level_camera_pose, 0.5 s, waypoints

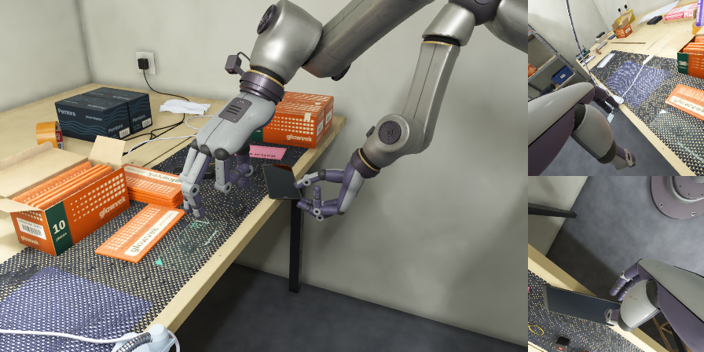R 85 468 842, -92 24 30, 23 97 -8, 26, tips 17 31 136, 24 73 137, 5 73 138, -11 30 88. L -66 311 565, -5 100 4, 64 0 77, 88, tips 16 1 137, 27 -104 138, 6 -104 138, -11 -30 88. Camera 469, 0 45 89, 100 0 0
R521617461408524530523597492026t500500500i500500500m500500500r500500500 L483578391495600504564500577088t500500500i500500500m500500500r500500500

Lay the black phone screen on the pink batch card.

R518617454428517567512599488026i500501500r500500499
